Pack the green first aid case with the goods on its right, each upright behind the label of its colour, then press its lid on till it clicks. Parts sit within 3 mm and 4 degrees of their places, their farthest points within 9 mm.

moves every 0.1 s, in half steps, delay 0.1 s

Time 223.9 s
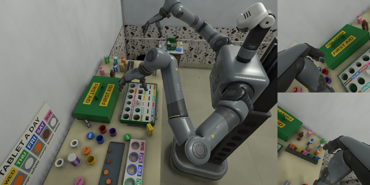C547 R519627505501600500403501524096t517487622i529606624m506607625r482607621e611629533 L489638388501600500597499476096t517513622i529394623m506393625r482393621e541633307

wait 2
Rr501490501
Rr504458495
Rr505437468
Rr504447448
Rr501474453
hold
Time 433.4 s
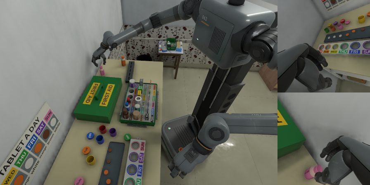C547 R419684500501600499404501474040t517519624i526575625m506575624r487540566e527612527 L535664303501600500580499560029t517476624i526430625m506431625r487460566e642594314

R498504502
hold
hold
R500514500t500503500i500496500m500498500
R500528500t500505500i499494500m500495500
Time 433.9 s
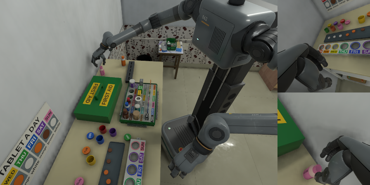C547 R418685501501600499404501473040t517519624i526575625m506574624r487540566e526612525 L535664303501600500580499560029t517476624i526430625m506431625r487460566e642594314

R500532500i499494500
R500528500t500505500i499494500m500495500
R500516500t500504500i499494500m500495500
Rt500504500i499494500m500495500
R500500500t500505500i499493500m500495500
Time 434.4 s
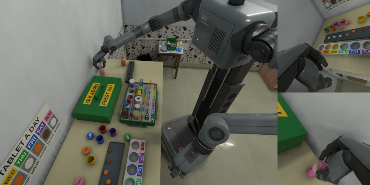C547 R418692501501600499404501473026t517525624i525567625m506568624r487540566e525615522 L535664303501600500580499560029t517476624i526430625m506431625r487460566e642594314

Ri499493500m500495500
Rt500505500i499493500m500495500
Rt500500499i500498499m500495500
Rm500495500
Rt500503499i500498499m500500499
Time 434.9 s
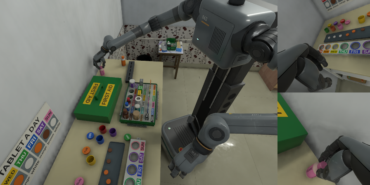C547 R418692501501600499404501473017t516527624i525560625m506560625r487540566e525615522 L535664303501600500580499560029t517476624i526430625m506431625r487460566e642594314

Rt501508499i499494499m500500499
Rt501512498i499493499m500499499r500500497
Rm500497499
Ri499493498r500500497
Rm500496499r500500497
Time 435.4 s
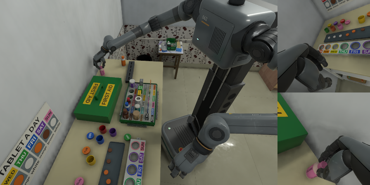C547 R418692501501600499404501473015t516529624i525559626m506560624r487540564e525615522 L535664303501600500580499560029t517476624i526430625m506431625r487460566e642594314

Rr500500497
Rr500500497
R500498500r500500497
R500482500i499492497
R500458500t502511497m500496498r500501498
R500430500r500501498e505468532
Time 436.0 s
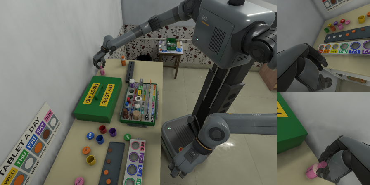C547 R418690501501600499404501473014t516528624i525559626m506560625r487540559e525615523 L535664303501600500580499560029t517476624i526430625m506431625r487460566e642594314

R502412496e507456538
R517416479t502512497r500501499e515464539
R536432457500498500500t502513497
R552458440500496500500r500501499
R563480428500496500500r500501499
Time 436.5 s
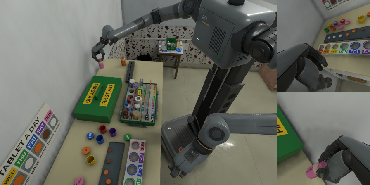C547 R422670496501600499404501473014t516528624i524558625m506560624r487542557e529606533 L535664303501600500580499560029t517476624i526430625m506431625r487460566e642594314

R569496422500496498500
R569500420500496498500
R569500422498494500500
R569500422498494500500
R567500422
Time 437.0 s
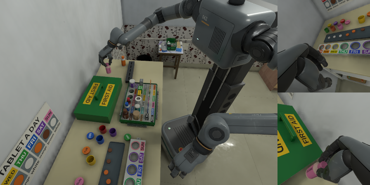C547 R440668476501600499405500469014t516529624i525559625m506560624r486543556e536608537 L535664303501600500580499560029t517476624i526430625m506431625r487460566e642594314

R569500420500496498500
R569502420500494498500
R569500422
R567500424500496500500e501524482
R567500424500496500500e497526478
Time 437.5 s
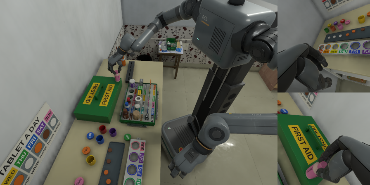C547 R457667456501600499406501465014t516529624i525559625m506560624r486543556e538615534 L535664303501600500580499560029t517476624i526430625m506431625r487460566e642594314

R567502424500496500500e497532472
R565506426500496500500
R552514442500496500500
R538522457500496498500
R521534475
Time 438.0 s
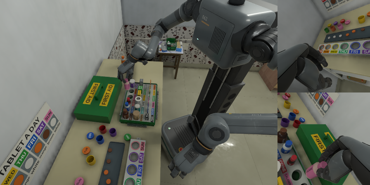C547 R476669435500600499408500462014t516529624i525559625m506560624r486543556e538624527 L535664303501600500580499560029t517476624i526430625m506431625r487460566e642594314

R510544488
R504544496
R502538500
R502522500
hold
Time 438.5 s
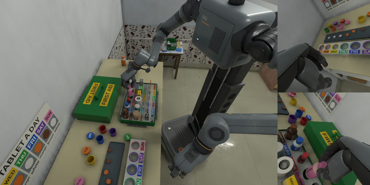C547 R479679431501600499408501461014t516529624i525559625m506560624r486543556e540629523 L535664303501600500580499560029t517476624i526430625m506431625r487460566e642594314

R500500502
hold
hold
hold
R500506498498500504500
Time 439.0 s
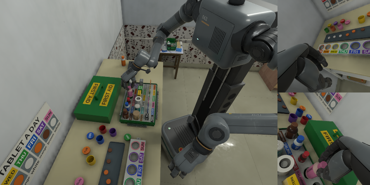C547 R480680431501600499408501461014t516529624i525559625m506560624r486543556e540629523 L535664303501600500580499560029t517476624i526430625m506431625r487460566e642594314

R500514498498500506500
R502518500
R502518500
R500522500
R500526500
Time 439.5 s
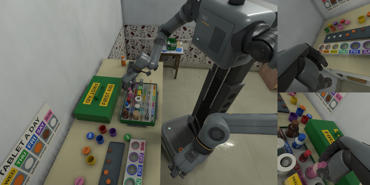C547 R480684431499600498408498461014t516529624i525559625m506560624r486543556e542630523 L535664303501600500580499560029t517476624i526430625m506431625r487460566e642594314

R500526500e502502498
R500522500
R500512500
hold
R500500500
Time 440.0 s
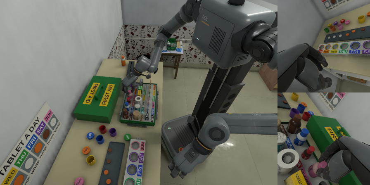C547 R480690431499600498408498461014t516529624i525559625m506560624r486543556e543631522 L535664303501600500580499560029t517476624i526430625m506431625r487460566e642594314

hold
Rt501509498i499494498
R500502500t500503499i500498499m500499499
Rt500499500i500501500m500501500
Rt500499500i500501500m500502500
Rt500498500i500502500m500502500
Rt500498500i500502500m500503500
Rt500495500i501507500m500506500r500499502
Rt501493500i501512500m500509501r500499505
Rt501496500i501510499m500507500r500498507
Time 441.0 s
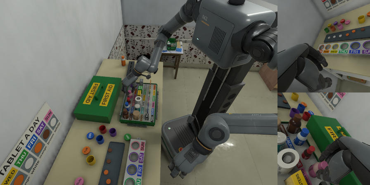C547 R479690431499600498408498461024t516524624i525564625m506565624r487542557e543631522 L535664303501600500580499560029t517476624i526430625m506431625r487460566e642594314

Rt501499500r500498506
Rt500501500i500501500m500502500r500499505
R500484500r500500504
R500464502t500499500i500501500m500502500
R493456530500508500500t500497500i500503500m500503500
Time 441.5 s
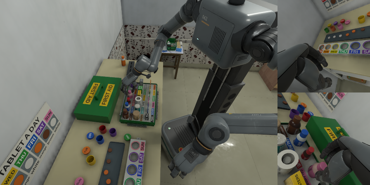C547 R479688431499600498408498461034t517522624i526572625m506572625r487540566e543631522 L535664303501600500580499560029t517476624i526430625m506431625r487460566e642594314

R488458564500518500500
R485470590500524500500t500498500e522470551
R482488601500528498500e528468551
R480498605500530498500e532470547
R480500603500530500500e532470543
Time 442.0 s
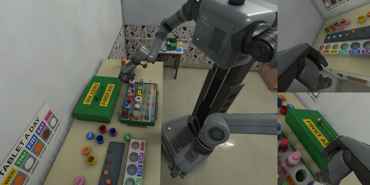C547 R476680452499600498402499480039t517519624i526575625m506574625r487540567e547624533 L535664303501600500580499560029t517476624i526430625m506431625r487460566e642594314

R480500603500530500500
R480498605502530500500
R480498605502530498500
R480500603500530498500
R480500603500530500500e521470525
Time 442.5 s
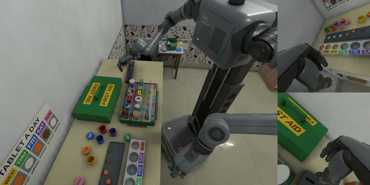C547 R471680478499600499400500506039t517519624i526575625m506574625r487540567e556616543 L535664303501600500580499560029t517476624i526430625m506431625r487460566e642594314

R480498603502528500500
R478498605502530500500
R480500603500530500500
R480500605500530498500
R480498603502530498500e506482510
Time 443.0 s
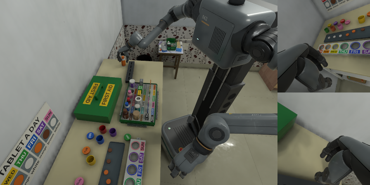C547 R465680509500600498407500537039t517519624i526575625m506574625r487540567e562610549 L535664303501600500580499560029t517476624i526430625m506431625r487460566e642594314

R483500593502526500500
R485502582502522500500
R488506560500518500500
R493512538500512500500
R497510518
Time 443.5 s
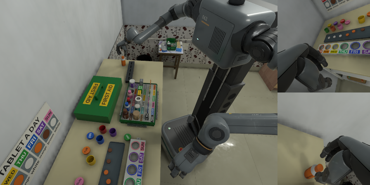C547 R461681531500600498417501556039t517519624i526575625m506574625r487540567e563608550 L535664303501600500580499560029t517476624i526430625m506431625r487460566e642594314

R500504506502502500500
hold
hold
R500514498t500505500i500495500m500495500
R498528498t500506500i499494500
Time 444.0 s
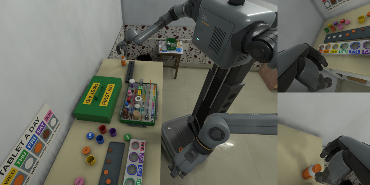C547 R461682533500600499418501557039t517519624i526575625m506574625r487540567e563608550 L535664303501600500580499560029t517476624i526430625m506431625r487460566e642594314

R500532500i499494500m500495500
R500530500t500505500i499494500m500495500
R500516500t500504500i499494500m500495500
Rt500504500i499494500m500495500
R502500500t500504500i499494500m500495500
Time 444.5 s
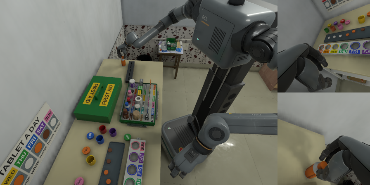C547 R460689532500600499418501557022t517527624i525565625m506566625r487540567e562613547 L535664303501600500580499560029t517476624i526430625m506431625r487460566e642594314

R500500500t500505500i499494500m500495500
Rt500505500i499493500m500495500
Rt500500499i500499500m500495500
Rt501505498i500496498m500499499
Rt501510497i500495498m500498498r500500498
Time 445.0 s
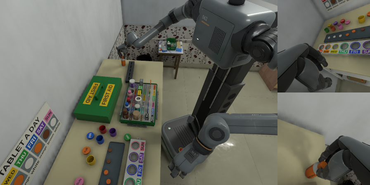C547 R460689532500600499418501557016t516528624i525560626m506560625r487540567e562613547 L535664303501600500580499560029t517476624i526430625m506431625r487460566e642594314

Rt501513497i500494498m500498498r500500497
Rm500497498
R500490500m500496499r500500497
R500470500r500500497e502476512
R502450490500498500500i499493498
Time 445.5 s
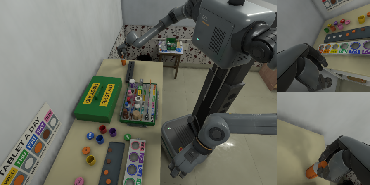C547 R460687532500600499418501557014t516530623i525560625m506561625r487540563e563612548 L535664303501600500580499560029t517476624i526430625m506431625r487460566e642594314

R505434470500496500500m500495498r500500497
R512436446500494500500
R519452421500492500500t502511497r500500497
R523472407500492498500r500501497e488504496
R522480401500490500500e482510491
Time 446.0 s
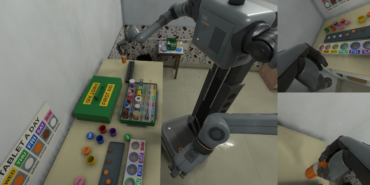C547 R464673519500600499415501553014t516530623i525560625m506561625r487541559e563606550 L535664303501600500580499560029t517476624i526430625m506431625r487460566e642594314

R522484401500490500500e478516487
R524484401498490500500r500501499e477522483
R524482401498490500500e473526479
R523482403500490498500e469530473
R524482401500490498500e465532469
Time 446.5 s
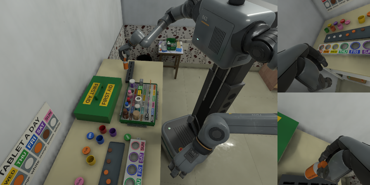C547 R470668491500600499410500544014t516530623i525560625m506561625r487542556e557611547 L535664303501600500580499560029t517476624i526430625m506431625r487460566e642594314

R524482399500490500500e463534463
R524484401500490500500e463536459
R523484403498490500500e460534453
R523484403498490500500e460534449
R523486403500490500500e460534443
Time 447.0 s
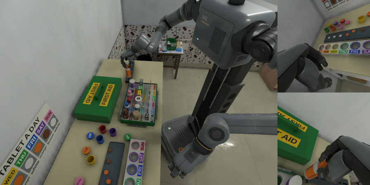C547 R476663464500600499407500536014t516530623i525560625m506561625r486542556e546621536 L535664303501600500580499560029t517476624i526430625m506431625r487460566e642594314

R521500411500490498500e466530443
R517520429498492498500e478526453
R512540454e493520470
R505556482
R502560496
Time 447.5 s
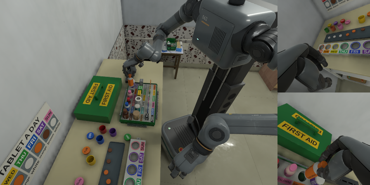C547 R481668445501600499404501530014t516530623i525560625m506561625r486542556e539628522 L535664303501600500580499560029t517476624i526430625m506431625r487460566e642594314

R502552502
R500534502
hold
hold
hold
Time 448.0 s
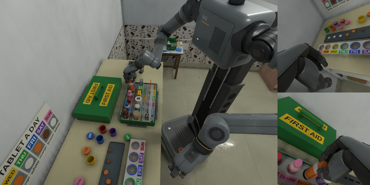C547 R481678445501600499404501530014t516530623i525560625m506561625r486542556e541631522 L535664303501600500580499560029t517476624i526430625m506431625r487460566e642594314

hold
R502508500502500504500
R502516498502500506500
R502518498
R500518500500500502500
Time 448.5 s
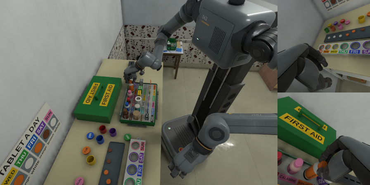C547 R481680445498600499405499530014t516530623i525560625m506561625r486542556e542631521 L535664303501600500580499560029t517476624i526430625m506431625r487460566e642594314

R500522500
R500524500
R500524500e498500500
R500524502
R500514502
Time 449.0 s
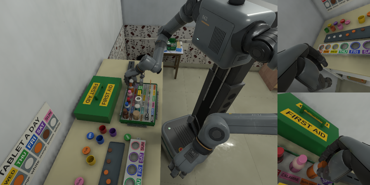C547 R481686445498600499405498530014t516530623i525560625m506561625r486542556e543632521 L535664303501600500580499560029t517476624i526430625m506431625r487460566e642594314

hold
hold
Rt502508498i500494498m500496498
Rt501503499i500498499m500499499
R500502500t500499500i500501500m500501500
Rt500499500i500502500m500502500
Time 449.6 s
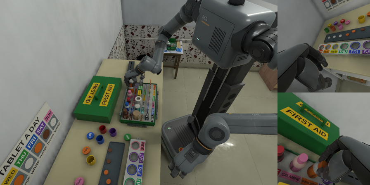C547 R481688445498600499405498530015t517529624i525560625m506561624r486542556e543632521 L535664303501600500580499560029t517476624i526430625m506431625r487460566e642594314

Rt500498500i500502500m500502500
Rt500498500i500502500m500503500
Rt500495500i501507500m500506500r500499502
Rt500493500i501510500m500508500r500499505
Rt500496500r500498506
Rr500498506
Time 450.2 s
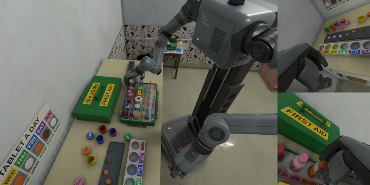C547 R481688445498600499405498530028t517524624i525568625m506568624r487541558e543632521 L535664303501600500580499560029t517476624i526430625m506431625r487460566e642594314

Ri500501499r500499505
Rr500500504
hold
hold
hold
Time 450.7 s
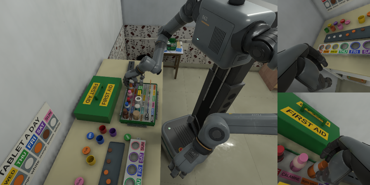C547 R481688445498600499405498530033t516522624i526572624m506571624r487540566e543632521 L535664303501600500580499560029t517476624i526430625m506431625r487460566e642594314

hold
R500478500
R494458498i500499500
R464450491500496500500
R433454480500492498500
R411466473500492498500e445482466
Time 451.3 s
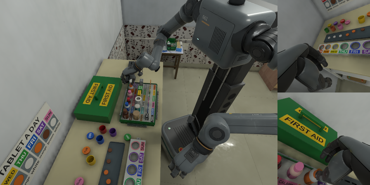C547 R476679443498600499404498528033t516522624i526571624m506571624r487540566e541631520 L535664303501600500580499560029t517476624i526430625m506431625r487460566e642594314

R401480468500490498500e443480458
R397484468500490500500e446480452
R397486470500490500500e448478450
R399488470500490500500e450476446
R401488470498490500500e452474442
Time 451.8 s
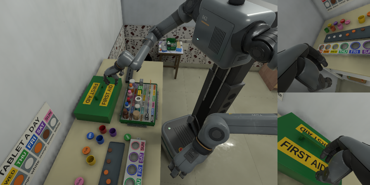C547 R452675436500600500402500520033t516522624i526571624m506571624r487540566e525626508 L535664303501600500580499560029t517476624i526430625m506431625r487460566e642594314

R413492473498490500500
R429498479500492500500
R452508486
R474518491500498502500
R488514498
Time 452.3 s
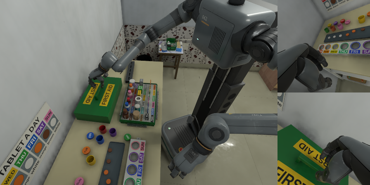C547 R430674429501600500401501512033t517522624i526571624m506571624r487540566e516620494 L535664303501600500580499560029t517476624i526430625m506431625r487460566e642594314

hold
hold
R502502500
hold
hold
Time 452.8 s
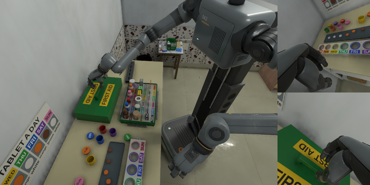C547 R428676429500600500401500512033t516522624i526571624m506571624r487540566e516620493 L535664303501600500580499560029t517476624i526430625m506431625r487460566e642594314

hold
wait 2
R502514500
R502528500t500503500i500499500m500497500
R500532500t500505500i500496500m500495500
R500528500
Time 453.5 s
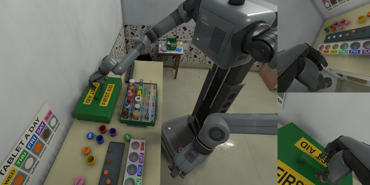C547 R429680429500600500401500512031t517523624i526570624m506570624r487540566e516621492 L535664303501600500580499560029t517476624i526430625m506431625r487460566e642594314

R500516500t500504500i500496500m500495500
Rt500504500i500496500m500495500
Rt500504500m500495500
Rt500504500i500496500m500495500
Rt500504500i500496500m500495500
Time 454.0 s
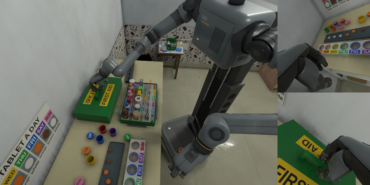C547 R429683429500600500401500512018t517529624i525565624m506563625r487540566e517622491 L535664303501600500580499560029t517476624i526430625m506431625r487460566e642594314

Rt500502500i500496500m500495500
Rt500499500i500496500m500500499
Ri500498500m500501499
Rt501513496i500496498m500494497r500500499
Rt503526491i499491496m500488495r500500497
Rt504534486i499487495m500484493
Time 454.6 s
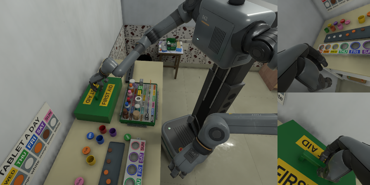C547 R429683429500600500401500512012t516531623i525560624m506559624r487540566e517622491 L535664303501600500580499560029t517476624i526430625m506431625r487460566e642594314

Rt504532487i499486495r500500497
Rt504530487m500484493r500500497
hold
Rm500484492r500500497
hold
R500500502r500501497
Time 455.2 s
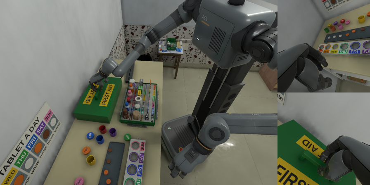C547 R429682429500600500401500512010t516533623i525560624m506559624r487540560e517622491 L535664303501600500580499560029t517476624i526430625m506431625r487460566e642594314

hold
hold
Rr500501498
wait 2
R500480500
R500458500
R498428500e485478517
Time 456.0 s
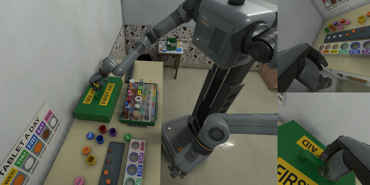C547 R429680429500600499401500512010t516534623i525560624m506559624r487542556e517622491 L535664303501600500580499560029t517476624i526430625m506431625r487460566e642594314

R502408500e483472521
R508396498e485472519
R518402497e489478518
R548426494e501492526
R580454493500498500500e515508535
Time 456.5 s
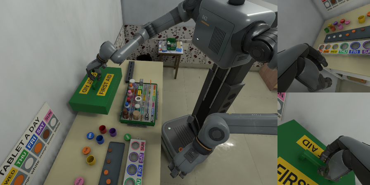C547 R431656429500600499401500512010t516534623i525560624m506559624r487542556e513616497 L535664303501600500580499560029t517476624i526430625m506431625r487460566e642594314

R598478492e523520535
R602490492e525522529
R606498490500498498500e527524523
R605498488e525522519
R605500488
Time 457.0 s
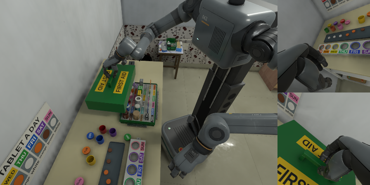C547 R458652426500600499401500510010t516534623i525560624m506559624r487542556e520621506 L535664303501600500580499560029t517476624i526430625m506431625r487460566e642594314

R602498490
R604498490500498498500
R602498490
R592500489e518518497
R578502491e512514496
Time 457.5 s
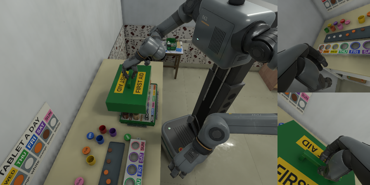C547 R486651424500600499400500510010t516534623i525560624m506559624r487542556e527627508 L535664303501600500580499560029t517476624i526430625m506431625r487460566e642594314

R556506494
R536510495t505529487m500483491r500501500
R518508497500498498500
hold
hold
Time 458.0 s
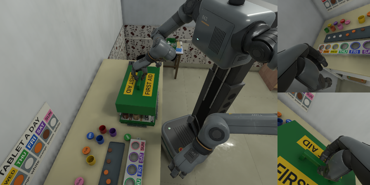C547 R497653422500600499400501509010t517534623i525560624m506559624r486543556e530630508 L535664303501600500580499560029t517476624i526430625m506431625r487460566e642594314

hold
R500510500502496502500
R502524500502492504500
R502536500
R502542500500496502500
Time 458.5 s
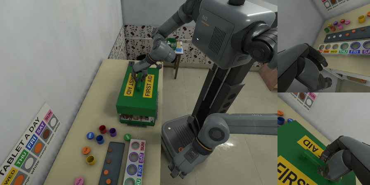C547 R497657422499600500400499505010t517534623i525561624m506559624r486543556e530630509 L535664303501600500580499560029t517476624i526430625m506431625r487460566e642594314

R502548500
R500548500500500500500e508502506
R500544500
R500534500
R502518500t503529487i499485494
